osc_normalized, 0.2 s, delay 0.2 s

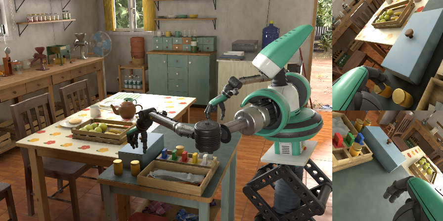R 417 -125 984, 1 0 -100, 83 56 1, 51, tips 15 14 124, 24 80 126, 6 80 126, -10 40 66, -21 39 60. L 575 366 951, -1 -1 -100, -95 32 1, 62, tips 15 -8 124, 24 -86 125, 6 -86 125, -10 -40 66, -22 -39 59. Base. Camera -361 1556 1594, 53 -80 -29, -84 -54 -2

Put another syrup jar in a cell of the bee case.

[0.011, -0.221, 0.020, 0.002, -0.006, -0.079, -0.22, 0.000, -0.008, 0.000, 0.000, 0.011, 0.000, 0.000, 0.008, 0.000, 0.000, 0.000, 0.000, 0.000, 0.000, 0.000, 0.045, -0.013, -0.059, -0.002, 0.003, 0.062, -0.32, 0.000, 0.007, 0.000, 0.000, 0.000, 0.000, 0.000, 0.000, 0.000, 0.000, 0.000, 0.000, 0.000, 0.000, 0.000, 0.000, 0.000, 0.000]
